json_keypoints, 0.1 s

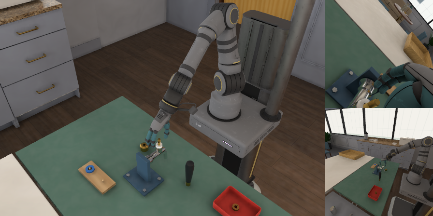R 445 -8 149, 0 0 -100, 100 -3 0, 51, tips 12 7 105, 20 71 105, 5 71 106. Base. Camera 943 516 899, -54 -55 -64, -72 70 0
{"arm": {"points": [444.6, -8.0, 268.7, 409.7, -7.3, 148.5, 480.7, -9.2, 148.8], "thumb": [12.2, 7.1, 104.7], "index": [20.1, 70.6, 105.3], "middle": [5.3, 70.7, 105.7]}, "base": [0.0, 0.0, 0.000]}

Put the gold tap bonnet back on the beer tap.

{"arm": {"points": [442.3, -20.6, 300.8, 406.6, -20.6, 180.8, 477.6, -19.7, 180.7], "thumb": [12.2, 7.0, 104.7], "index": [20.1, 70.9, 105.3], "middle": [5.3, 70.8, 105.6]}, "base": [0.1, -0.2, 0.000]}
